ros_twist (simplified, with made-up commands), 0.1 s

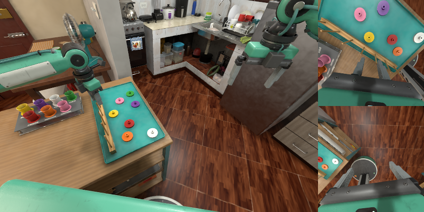R 522 -248 325, 0 0 -100, 0 -100 0, 110. L 512 349 176, 0 1 -100, -52 -85 -1, 39. Base. Camera 134 11 576, 68 9 -72, 13 -99 0

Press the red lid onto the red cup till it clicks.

right_twist: {linear: {x: 0.000, y: 0.000, z: 0.000}, angular: {x: 0.00, y: 0.00, z: 0.00}}
right_gripper: {position: 0.110}
left_twist: {linear: {x: 0.013, y: -0.226, z: -0.052}, angular: {x: -0.02, y: -0.01, z: 0.16}}
left_gripper: {position: 0.035}
cmd_vel: {linear: {x: 0.000, y: 0.000}, angular: {z: 0.00}}
